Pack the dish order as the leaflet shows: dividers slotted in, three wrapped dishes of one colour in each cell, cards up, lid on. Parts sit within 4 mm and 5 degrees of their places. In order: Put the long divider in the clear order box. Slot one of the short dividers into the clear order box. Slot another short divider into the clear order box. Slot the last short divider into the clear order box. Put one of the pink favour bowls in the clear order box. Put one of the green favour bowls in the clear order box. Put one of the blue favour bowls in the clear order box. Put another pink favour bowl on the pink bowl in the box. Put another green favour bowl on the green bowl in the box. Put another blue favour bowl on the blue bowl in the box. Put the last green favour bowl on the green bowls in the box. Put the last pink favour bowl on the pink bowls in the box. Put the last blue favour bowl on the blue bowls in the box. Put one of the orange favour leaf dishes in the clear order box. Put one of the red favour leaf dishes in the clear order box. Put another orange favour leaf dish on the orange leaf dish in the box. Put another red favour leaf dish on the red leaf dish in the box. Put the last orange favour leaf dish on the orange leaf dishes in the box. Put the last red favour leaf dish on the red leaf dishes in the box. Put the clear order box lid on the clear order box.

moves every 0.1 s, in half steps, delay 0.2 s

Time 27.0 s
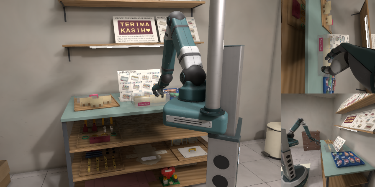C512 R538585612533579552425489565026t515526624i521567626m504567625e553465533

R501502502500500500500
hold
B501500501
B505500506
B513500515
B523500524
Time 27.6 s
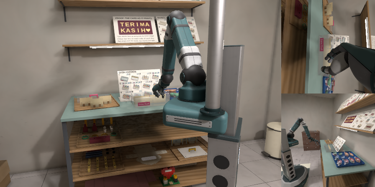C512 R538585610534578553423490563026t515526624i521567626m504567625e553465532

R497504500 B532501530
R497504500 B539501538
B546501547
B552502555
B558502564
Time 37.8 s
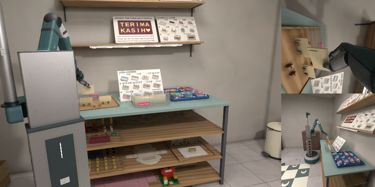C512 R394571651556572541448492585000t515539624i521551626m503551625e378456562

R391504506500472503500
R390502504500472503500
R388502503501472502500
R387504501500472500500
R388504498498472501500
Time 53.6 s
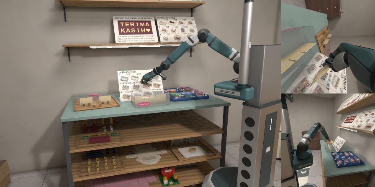C512 R513572674476574562404493472000t497550617i519535619m504555627e620479621

R508494497485516509500
R509494498482518509500
R509494498482518509500
R509496498482518509500
R510496497480518510500
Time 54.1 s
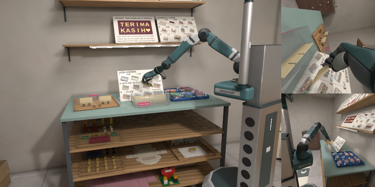C512 R515571675478581555403484484000t497550617i519535619m504555627e621478622

R512496499480518510500
R510496500480518510500
R510496500480518510500
R510496500480518510500
R510498500481518512500
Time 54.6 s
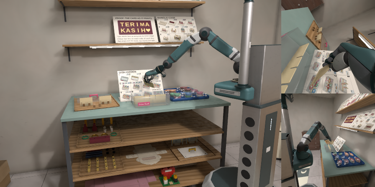C512 R518570676478587544403475502000t497550617i519535619m504555627e623476623

R510500500481518512500
R510500500480518510500
R513500500480518510500
R513500500481518512500
R510500500481518512500
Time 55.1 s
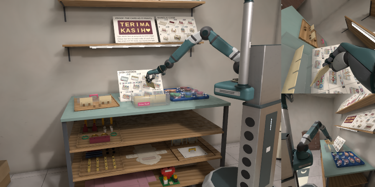C512 R521570678475592531408467524000t497550617i519535619m504555627e625475624

R510502500481518512500
R511504501481518512500
R511504501483518511500
R511502501481518512500
R512504499481518512500
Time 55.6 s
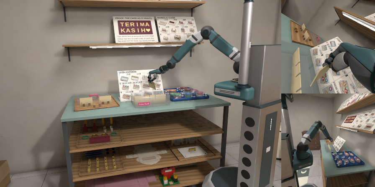C512 R524570680470594518418465545000t497550617i519535619m504555627e627474625

R512506499481518512500
R511506501481518512500
R511504501481518512500
R513504500483516511500
R512504499485516509500
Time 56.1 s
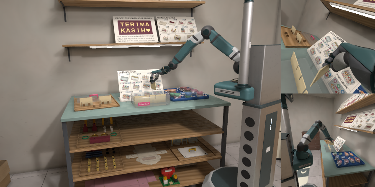C512 R528571682460592506432467565000t497550617i519535619m504555627e628474626

R506504498489512509500
R504504495494508505500
R502502493497504502500
R500500493
hold
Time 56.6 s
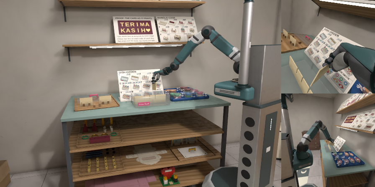C512 R530572683453588499443471577000t497550617i519535619m504555627e629473627

hold
B496500502
B486500508
B471500515
B457499521
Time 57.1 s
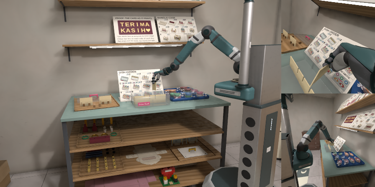C512 R530572682453588498443471577000t497550617i519535619m504555627e629473627

B447499525
R500500490 B443499527
B444499528
B450499527
B460500522
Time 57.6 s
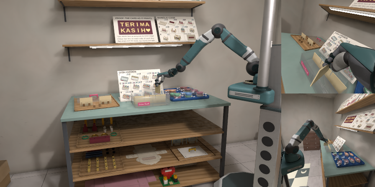C512 R536572645453588494436471571000t497550617i519535619m504555627e638473603

B472500512
R497504500 B486500507
hold
hold
hold
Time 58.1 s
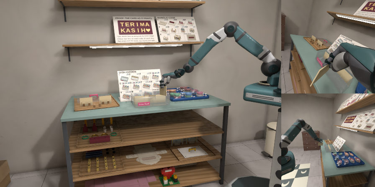C512 R543570622453588493433470567000t497550617i519535619m504555627e646475584

hold
hold
hold
hold
hold
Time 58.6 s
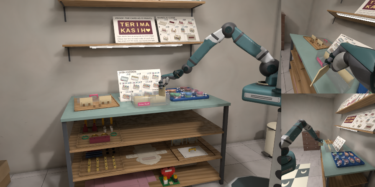C512 R541572623454588492432471568000t497550617i519535619m504555627e645475585

hold
R498502501
R498502517500502500500
R494504532503504500500
R491504545503504500500
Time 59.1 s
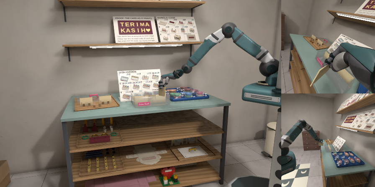C512 R541572624454588492433471568000t497550617i519535619m504555627e645475585

R491504550503506500500
R490504553503506500500
R491504555503506500500
R491504555503506500500
R491504555503506500500
